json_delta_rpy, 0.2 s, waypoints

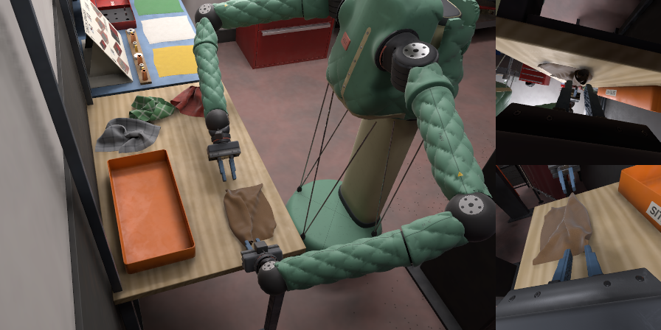R 660 206 896, 3 86 -50, 100 -3 0, 24. L 668 490 895, -3 -86 -50, 100 -4 0, 24. Base. Camera 967 1176 2011, -25 -65 -72, -95 31 5

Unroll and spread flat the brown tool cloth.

{"right": {"position": {"x": 0.3, "y": -2.1, "z": 0.4}, "rotation": {"roll": 0.0, "pitch": -0.1, "yaw": 0.0}}, "left": {"position": {"x": 0.1, "y": 1.2, "z": 0.2}, "rotation": {"roll": 0.1, "pitch": 0.0, "yaw": 0.0}}}
